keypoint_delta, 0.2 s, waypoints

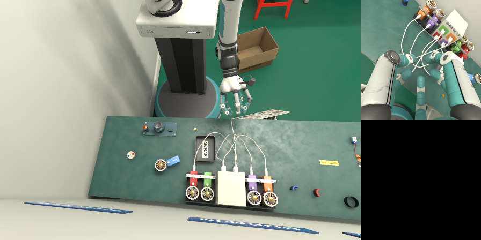R 140 747 337, 14 60 -79, -95 30 6, 40, tips 0 -28 147, 27 -8 147, 16 22 147, -16 23 147, -27 -9 146. Base. Camera 1681, -12 92 38, 99 13 0

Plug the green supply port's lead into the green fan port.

R499497525506519518511501502t500500500i500500500m500500500r500500500l500500500 B500500500
